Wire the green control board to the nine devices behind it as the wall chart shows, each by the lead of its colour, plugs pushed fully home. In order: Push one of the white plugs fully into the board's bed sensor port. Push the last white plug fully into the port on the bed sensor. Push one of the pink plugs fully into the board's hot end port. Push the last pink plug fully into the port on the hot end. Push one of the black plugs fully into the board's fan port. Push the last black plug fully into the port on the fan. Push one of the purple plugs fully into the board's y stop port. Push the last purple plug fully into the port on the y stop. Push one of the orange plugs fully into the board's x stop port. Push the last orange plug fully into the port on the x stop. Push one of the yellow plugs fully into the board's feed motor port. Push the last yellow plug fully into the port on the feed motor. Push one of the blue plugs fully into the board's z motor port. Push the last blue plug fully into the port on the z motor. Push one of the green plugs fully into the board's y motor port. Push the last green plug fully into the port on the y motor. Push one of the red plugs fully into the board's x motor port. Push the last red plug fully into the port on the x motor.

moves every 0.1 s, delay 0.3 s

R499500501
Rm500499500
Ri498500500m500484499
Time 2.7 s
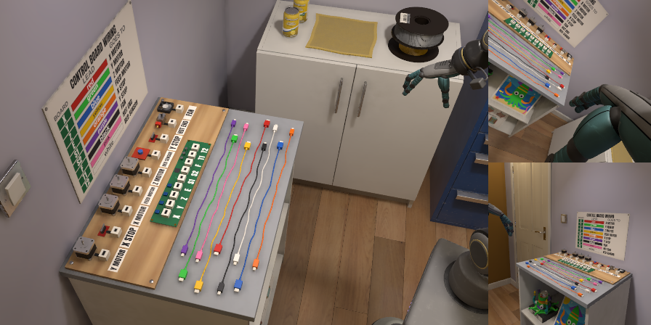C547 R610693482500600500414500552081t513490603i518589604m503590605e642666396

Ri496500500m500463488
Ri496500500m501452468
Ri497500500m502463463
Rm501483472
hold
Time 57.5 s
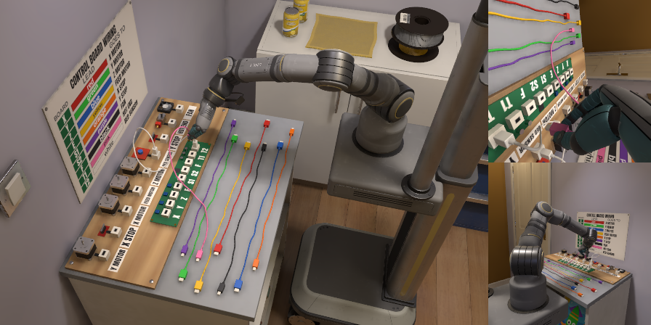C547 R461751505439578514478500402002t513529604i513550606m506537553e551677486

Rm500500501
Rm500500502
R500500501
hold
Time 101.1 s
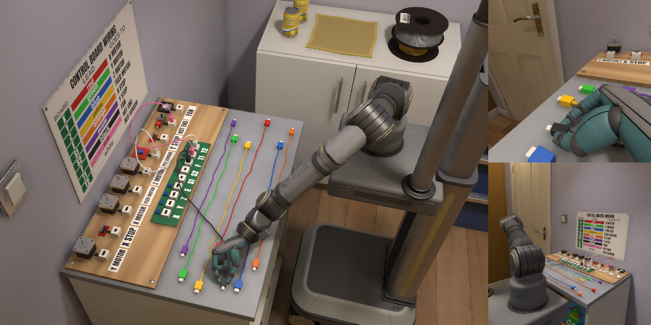C547 R487771403494564424400500508002t514528604i514549605m506536557e570690456

R507438531512490510500t500505499i500495498m500501499e515448530
R505437540515487511500t501506498i501493498e514446539
R505437546517486512500t501508498m500501499
R504439550518486513500t501509497i501491497
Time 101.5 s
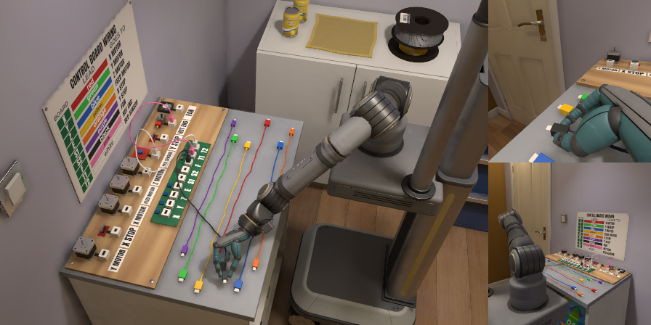C547 R489758407494569428400494503002t513528604i513549605m506537554e574679461

R503442553518486513500t501510497i501490496
R499449558518485513500
R495459564518485513500e509473548
R489472570518485513500
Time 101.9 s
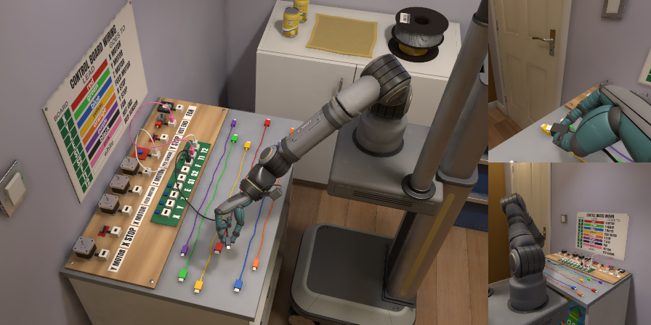C547 R490742420493579439402483488003t513528604i513549605m506537553e579663475

R485484573518485513500
R483493575518486513500
R482497575518486513500t501508498i501492498
R482499575518486513500t501505499i501495499
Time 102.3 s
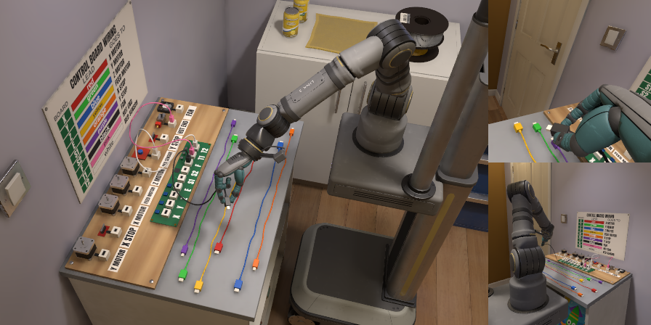C547 R488730440490588454409473469003t513528604i513549605m506538553e581656489

R482500575518486513500t501504499i501496499m500500501e486504505
R482500575518486513500m500500502e482506502
R481499575518485513500t501505498i501494498
R480499574518486513500t501507498i501493498
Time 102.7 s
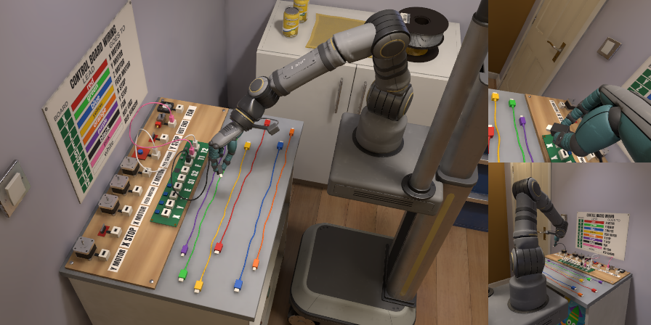C547 R483729463482594470419469450003t513528604i513549606m506537553e578656493

R478500574517486513500t501508498i501492498m500500499
R476500573517486513500t501509498i501491497
R474501572517486513500i501490496m500500498
R473501571518486513500t501510497i502489496
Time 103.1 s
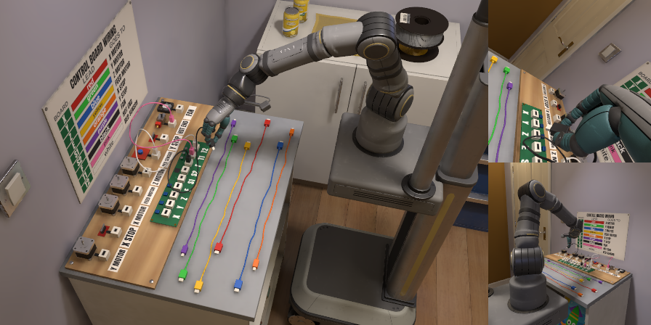C547 R476729490471595486435470430003t514528604i514549606m506537555e571658493

R472501571518486513500
R471501571518486513500i502491497
R471501571517486513500
R471501571517486513500
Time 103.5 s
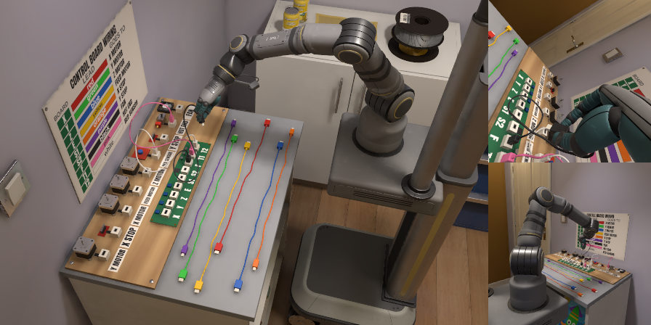C547 R467729512459591499451477416003t514528604i514549605m506537553e559665497

R472501571517487513500
R471503571516488512500
R472509569513490511500
R476525560509493508500
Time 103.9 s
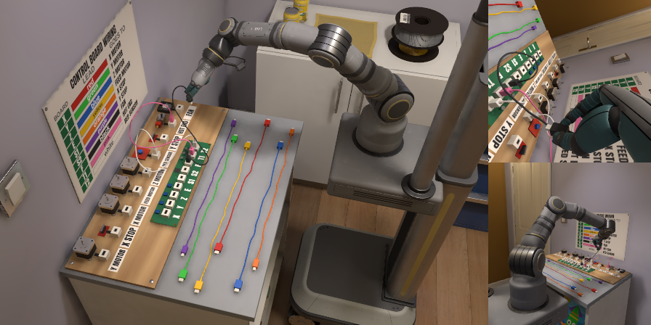C547 R457729535447584508467488406003t514528604i514549605m506537553e547674508

R482543547
R488559530
R494567515500500501500
R498562506
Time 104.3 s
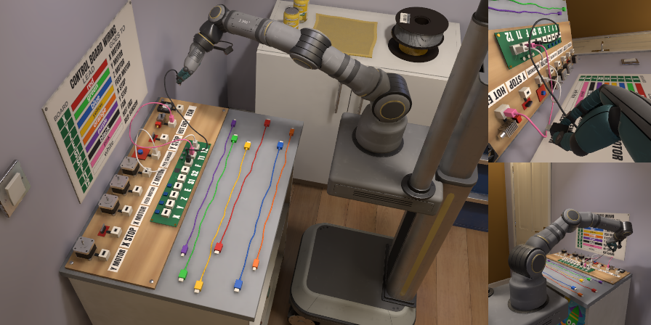C547 R450733553439578512476497403003t514528604i514549605m506537553e540689524

R500551502t501509497i500492497
R500533501t501505498i500495498
Rt501504499i500496499m500500501
Rm500500502
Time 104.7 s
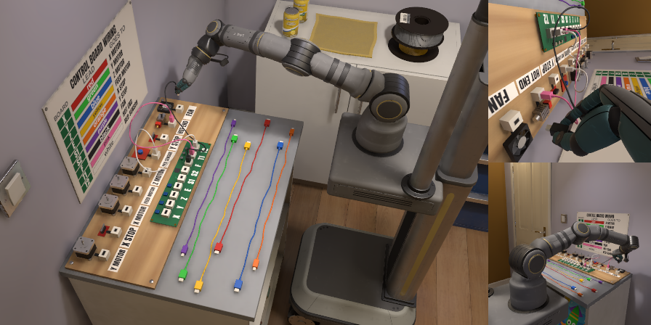C547 R447752558438577512477497403003t514528604i514549605m506537553e538699529

R501502500
Rm500500502
hold
hold
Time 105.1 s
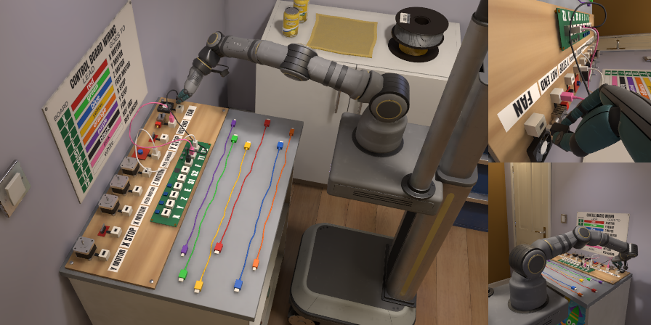C547 R448759558438577512477497403003t514528604i513550606m506537555e537701529

R501502499502499501500t500505498
R501505498504499502500
R501507499503500503500
R500506499501501502500t500505499
R500505500498506501500e499498491
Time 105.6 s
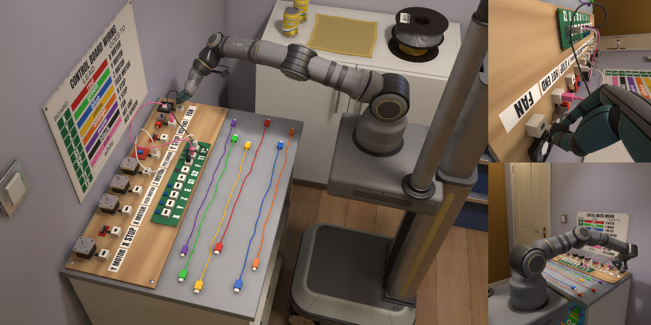C547 R448759558437577513477498403003t514528604i513550606m506537556e537701528

R500503499497509501500
R500503501497503501500
R500502503497494501500t502506499i501493498
R500503504498493501500t502507498i501492497m500500499
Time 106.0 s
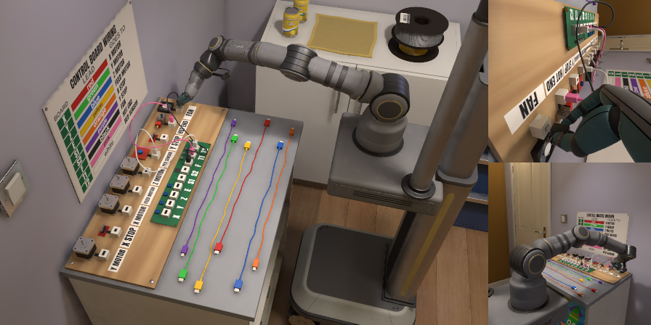C547 R448761558436575516473497404003t513528604i513550606m506537556e537700526

R501503502498498500500t502509498i501491497m500500498
R501502500498502500500t502510497i501490497
Rt502511496i502489496m500500498
Ri502488496
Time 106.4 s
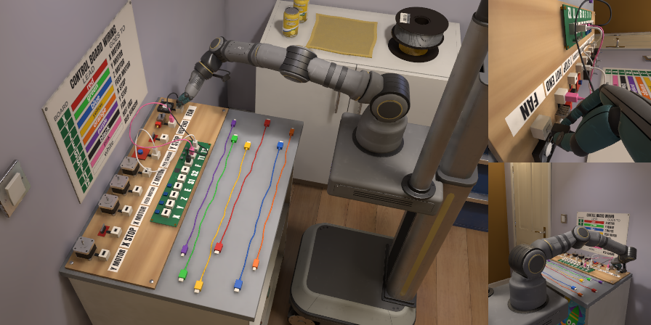C547 R448761558435575512477495403003t513528604i513549605m506537555e537702528

hold
hold
R500502501498504500500t503512496i502487495
R500503501496507500500
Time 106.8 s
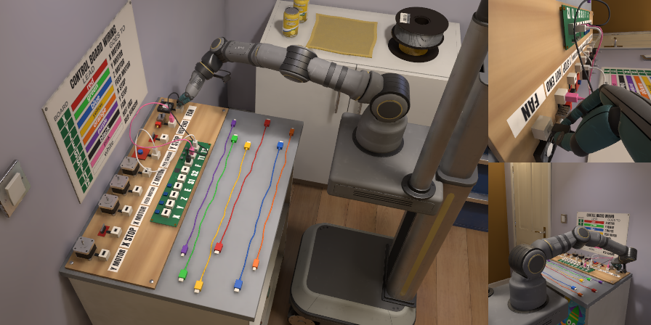C547 R448761558435575512475493404002t512529604i513549606m506537553e537702528

R500504501496508501500t503513496
R500504502496507501500
R500504502496503501500
R500505502497499500500
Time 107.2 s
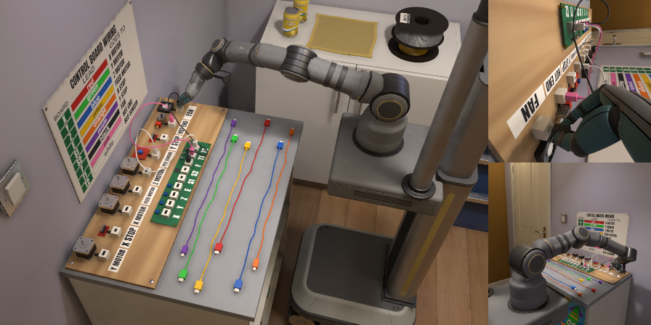C547 R448761558435575513469491405002t513529604i513549605m506537553e537700527

R499505502498497500500
hold
R500504501
hold
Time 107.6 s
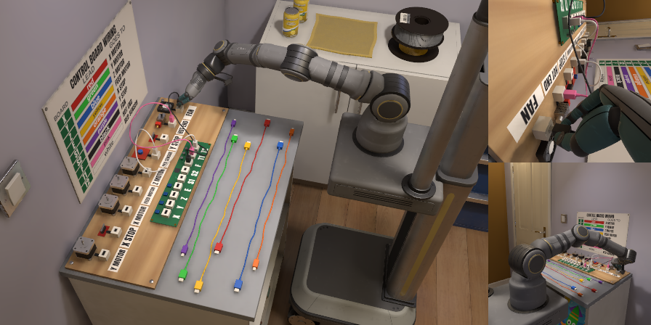C547 R448762558435575512468487406002t512529604i513549605m506537553e537701528

hold
hold
hold
R499505500500499500500
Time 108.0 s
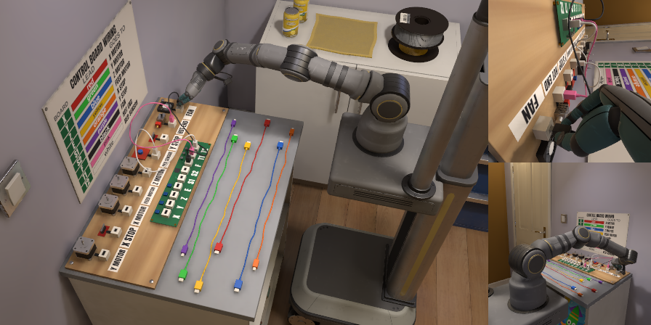C547 R448762558434575511469487406002t512529604i513549605m506537553e537701528

R499505501500500499500
R499506501499501499500
R499506501499499500500t505512496
R500506501499496500500
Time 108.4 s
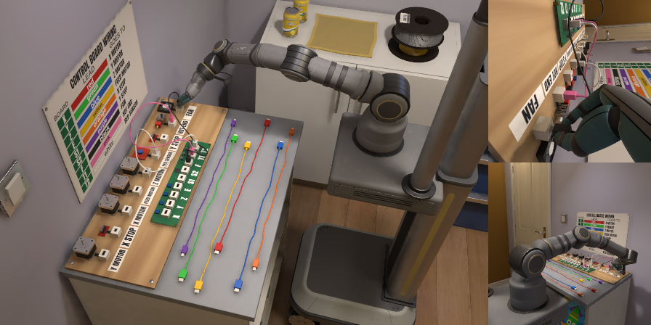C547 R448762558434575510470486406002t512529604i513549605m506537553e537702528

hold
hold
hold
hold
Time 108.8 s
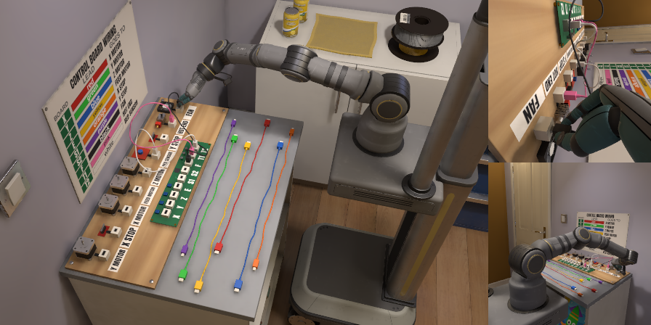C547 R448762559434575508472486405002t512529604i513549605m506537553e537703530

hold
R499507501501497500500t506518493i504481492
R499508501501495500500t506519492i504480491
R499509501
R499510500i504479491
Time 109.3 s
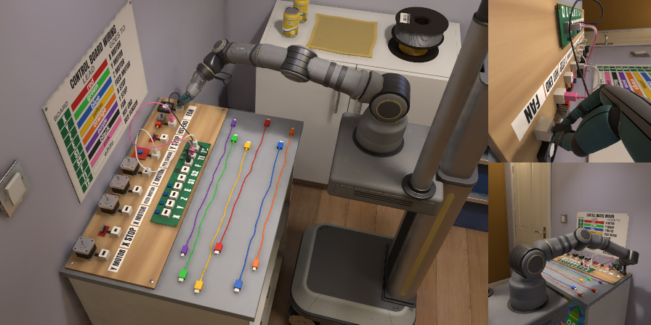C547 R448762558434574507473486405001t512529604i513549605m506537553e537704530

R499510500
hold
hold
hold
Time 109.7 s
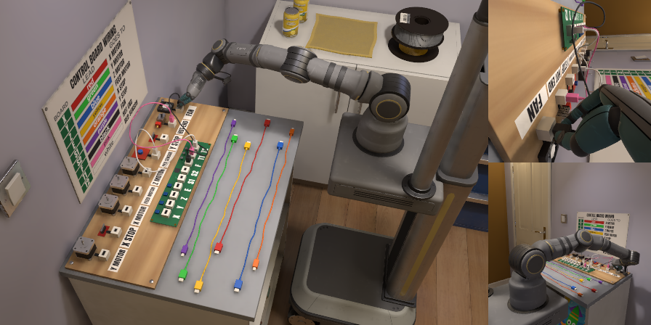C547 R448763558433574505477486404001t513530603i513550606m506537553e537706532

R499503498506499497500t506515495i504481492
R499501496511499496500t504511497i502486495
R499500496t502504499i501495499
R499501497507499498500t500501499i500501500
Rt500500499i500502500
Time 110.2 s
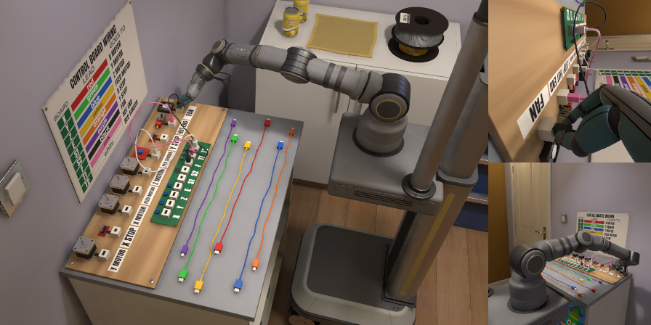C547 R448763558434575507477489403001t512530603i513550606m506537553e537705530

R499501499t500500499i500503500
hold
R501498499
R506492498
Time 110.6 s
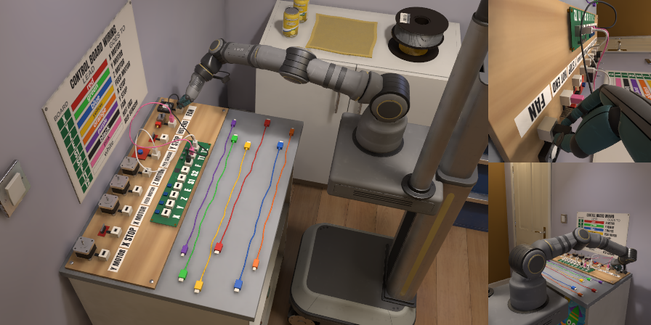C547 R448764558435575512478497403005t512527604i513551606m506537553e536703528

R512482496
R516468494
R518455494t501503500
R516447495i499501500m500500502
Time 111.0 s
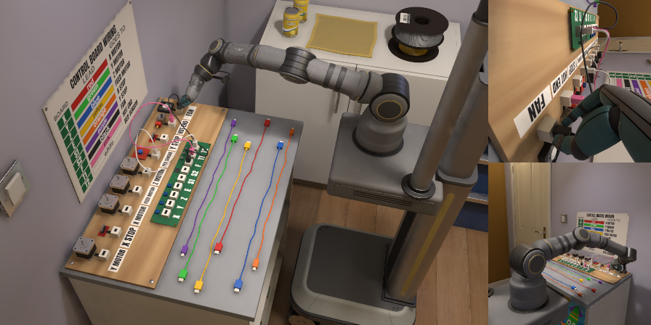C547 R449762557435575512478497402007t512526603i513553606m506537553e537701527

R514442497t500500501i500501500m500500503
R511440498t500498501
R509442498m499499506
R506458499m499500504
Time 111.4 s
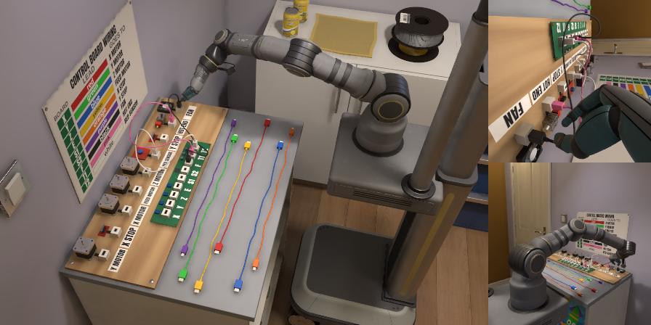C547 R454747556435575513478497402005t513528603i513553606m506537554e539689522

Rm499501503
Rt500499500m500500502
Rm500500502
hold
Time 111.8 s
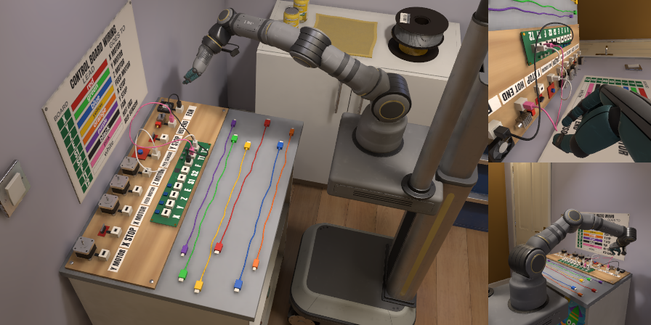C547 R456732555435575512478497402006t513526604i513554606m505537559e543682520

R501499501m500500502
B501501500
B505508502
B511520504
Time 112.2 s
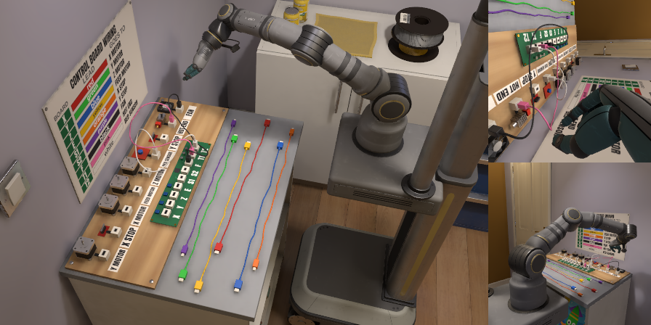C547 R456732555435575512478497402007t512526604i513554606m505537561e543681520

B515529505
B515528505
B509516503
hold
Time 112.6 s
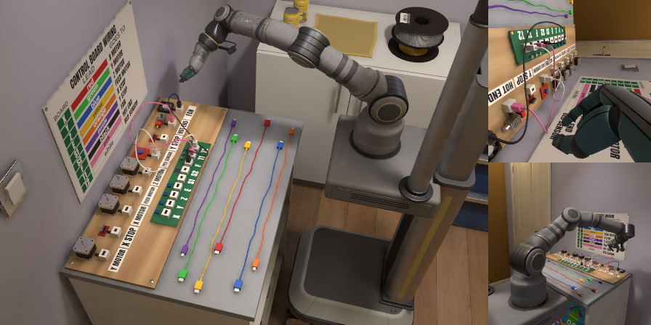C547 R449731546435575512479497402007t512526604i513554606m505537562e537681513

hold
hold
hold
hold
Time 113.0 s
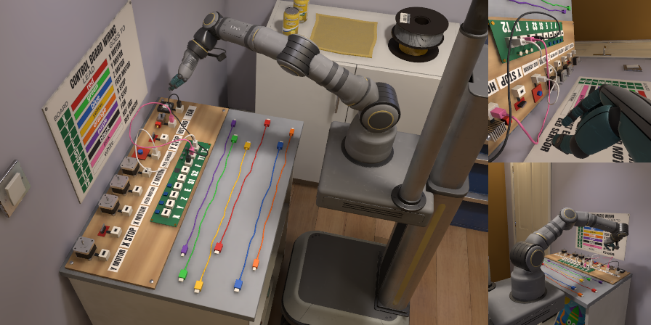C547 R447731544435575511479497402007t512526604i513554606m505537562e534681510

hold
R508500500503495495500t500499500
R516500498507490489500t500496500i499503499
R523501497510487485500
R525501497511485483500
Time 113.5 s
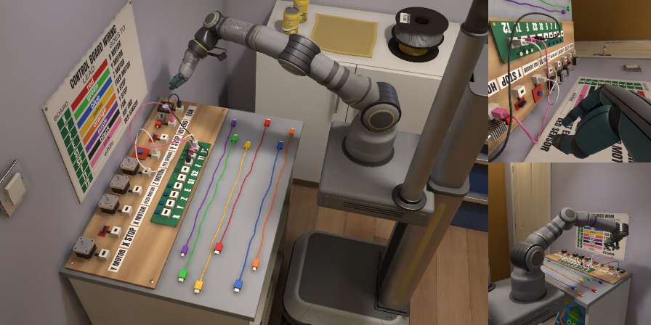C547 R447731543436576511480498402007t512526604i513554606m505537562e534681510

R526501497512485482500
R526501497512484481500
R527501496512484481500
R527502496512484482500
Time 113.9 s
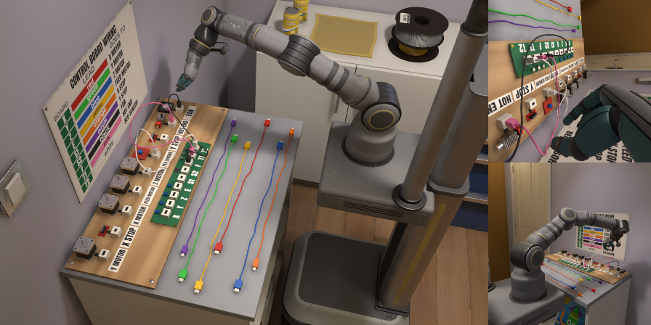C547 R455732542447584511496511401012t512522604i512556605m505537562e534682509

R526502496511485482500
R526501496511485482500
R526501496511485481500
R526502496512484481500
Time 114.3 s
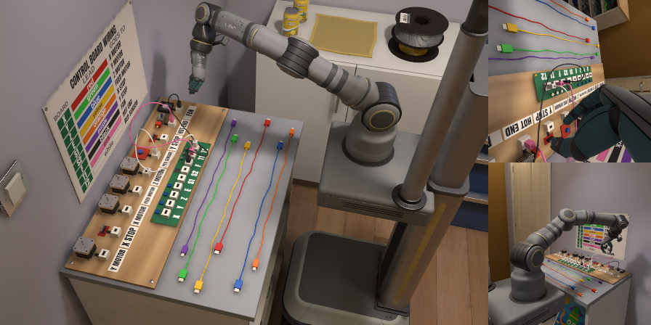C547 R463733541461591515514522403012t512522604i512556605m505537562e533683507

R526502496512484481500
R526502495512484482500
R526504495512484482500
R526506496512484482500
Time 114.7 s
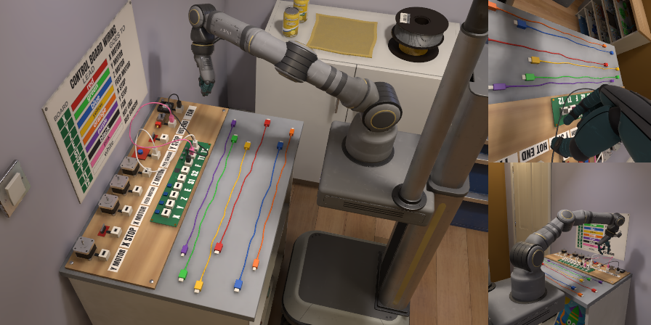C547 R472734540478595522537529412012t512522604i512556605m505537562e532685504

R524511496512484482500
R521515496512485481500
R517519496512485481500
R514523497512485481500
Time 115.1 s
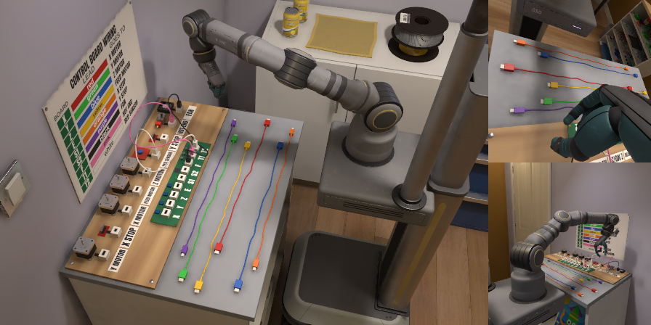C547 R480735539490595530555531422012t512522604i512556605m505537562e531686498

R510525497511484482500
R508527498511484482500
R505527498512484482500
R504528498512484482500
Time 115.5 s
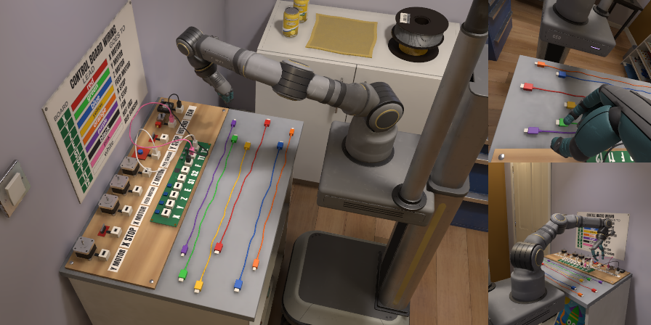C547 R486742538504590543574526438012t512522604i512556605m505537562e529691492

R503529498512484482500
R503529499512484482500
R503529499512485482500
R503529499511485483500e498537488
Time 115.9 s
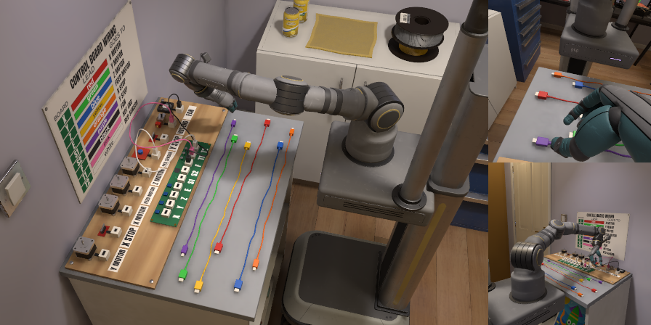C547 R488750537512583554587518453012t512522604i512556605m505537562e527700487

R503530499509488487500e500536488
R503529499506491491500e501530491
R503521500e500519495
Re500511497
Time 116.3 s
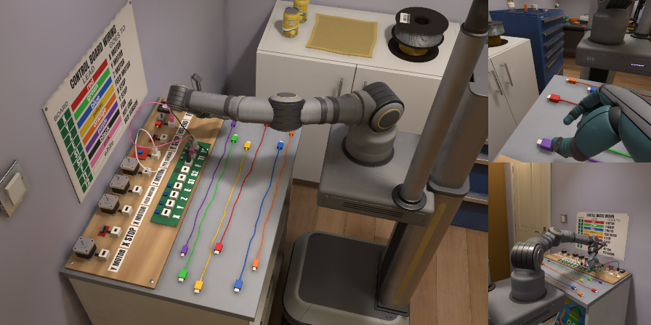C547 R489760537517572567596503471012t512522604i512556605m505537562e526712484

hold
hold
hold
hold
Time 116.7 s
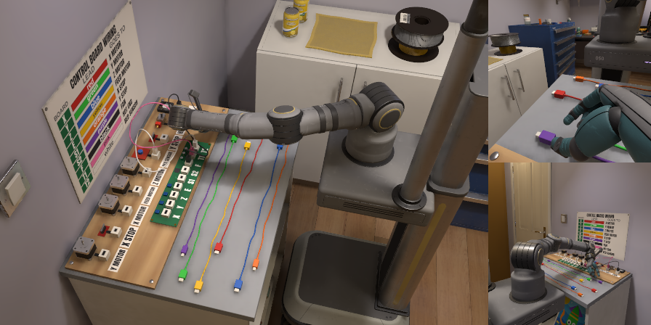C547 R489765537517569570597500476012t512522604i512556605m505537562e526717482

R502504508
R504510515
R504517517500501500500
R504520515
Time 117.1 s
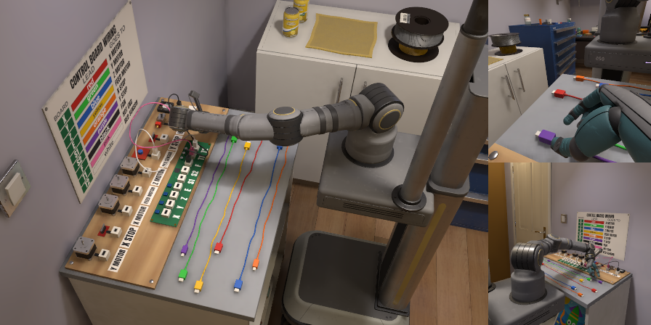C547 R489765538517569570597500476012t512522604i512556605m505537562e526717482

R502516509
R502510505
hold
Rt500502500i500499500
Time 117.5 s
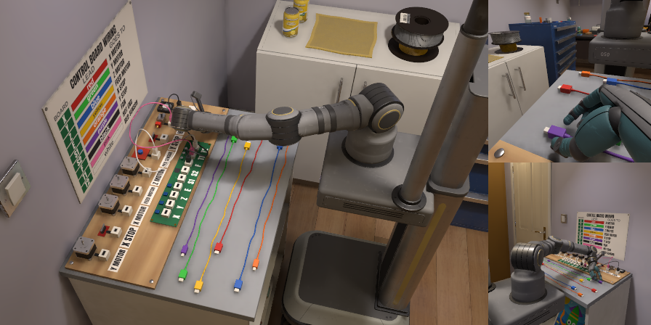C547 R491771542518569570597500475012t512522604i512556605m505537562e525720485

Rt499504500i500497500
hold
Rt499504500
Rt499504500i500497500
Rt499504500i500497500
